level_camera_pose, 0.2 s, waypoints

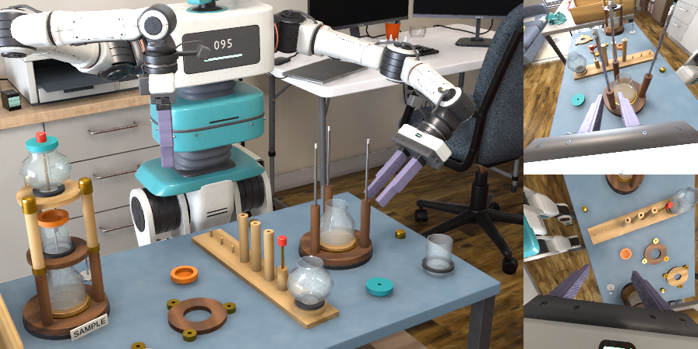R -201 523 1385, 0 100 0, 12 0 -99, 100. L 229 644 1413, -68 65 -34, -44 0 90, 34. Base. Camera 779, -1 39 92, 100 2 0
R450631596500600500512500401100 L557661603432565466456500590034 B500500500

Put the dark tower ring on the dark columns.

R453636586500600500497500400125 L563655610437571469456500590034
